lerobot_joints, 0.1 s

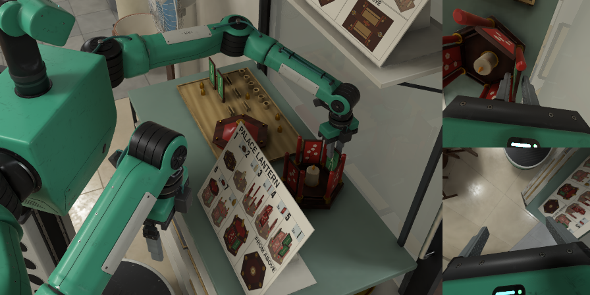R joints 101 47 -66 116 -68 114 -104, 456 -208 1308, 0 0 -100, 0 100 0, 110. L joints 84 48 -98 65 92 -76 -28, 707 440 964, 1 -1 -100, 71 70 0, 22. Torso joints 737. Base. Camera 733 -708 2064, -23 68 -70, 95 31 -2
{"right_j1.pos": 100.6, "right_j2.pos": 46.6, "right_j3.pos": -65.8, "right_j4.pos": 116.2, "right_j5.pos": -67.8, "right_j6.pos": 114.5, "right_j7.pos": -103.9, "right_grip.pos": 100, "left_j1.pos": 83.7, "left_j2.pos": 47.6, "left_j3.pos": -98.4, "left_j4.pos": 65.5, "left_j5.pos": 91.6, "left_j6.pos": -75.6, "left_j7.pos": -27.7, "left_grip.pos": 20, "t1.pos": 736.6, "forward.pos": 0.0, "left.pos": 0.0, "turn_left.pos": 0.0}

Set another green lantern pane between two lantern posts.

{"right_j1.pos": 100.6, "right_j2.pos": 46.6, "right_j3.pos": -65.9, "right_j4.pos": 116.3, "right_j5.pos": -67.8, "right_j6.pos": 114.4, "right_j7.pos": -103.9, "right_grip.pos": 100, "left_j1.pos": 87.4, "left_j2.pos": 49.4, "left_j3.pos": -97.8, "left_j4.pos": 68.4, "left_j5.pos": 92.1, "left_j6.pos": -79.6, "left_j7.pos": -26.7, "left_grip.pos": 20, "t1.pos": 737.3, "forward.pos": 0.1, "left.pos": -0.1, "turn_left.pos": 0.0}
